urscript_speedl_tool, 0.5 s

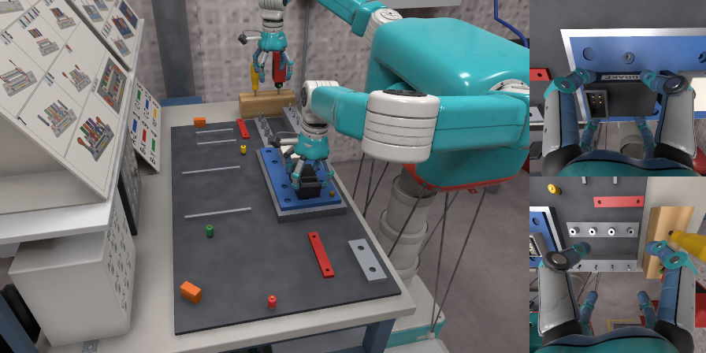R 25 437 1119, 0 100 0, 54 0 84, 94, tips 0 -54 123, 54 0 123, 0 54 123, -54 0 123. L 105 554 745, -7 100 2, -83 -7 56, 76, tips 0 46 123, 45 0 123, 0 -44 123, -43 0 123. Base. Camera 636, 0 60 80, 100 -1 0

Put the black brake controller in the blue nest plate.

speedl(in_tool([0.000, 0.000, 0.000, 0.00, 0.00, 0.00]), a=5) # right
rq_move(64) # right
set_thumb([0.000, 0.000, 0.000]) # right
set_index([0.000, 0.000, 0.000]) # right
set_middle([0.000, 0.000, 0.000]) # right
set_ring([0.000, 0.000, 0.000]) # right
speedl(in_tool([0.000, -0.007, 0.011, 0.03, -0.02, 0.00]), a=5) # left
rq_move(131) # left
set_thumb([0.000, 0.000, 0.000]) # left
set_index([0.000, 0.000, 0.000]) # left
set_middle([0.000, 0.000, 0.000]) # left
set_ring([0.000, 0.000, 0.000]) # left
set_base([0.000, 0.000, 0.000])
